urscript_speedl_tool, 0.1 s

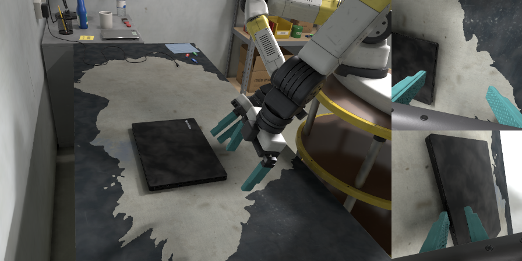R 121 564 870, -71 67 -22, -64 -74 -20, 30. L 149 483 618, -27 95 17, 25 23 -94, 110. Camera 1323, 5 54 84, 100 -9 0

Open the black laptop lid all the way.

speedl(in_tool([-0.002, -0.014, 0.019, 0.00, 0.00, 0.00]), a=5) # right
rq_move(185) # right
speedl(in_tool([0.001, 0.002, -0.005, 0.00, 0.00, 0.00]), a=5) # left
rq_move(0) # left
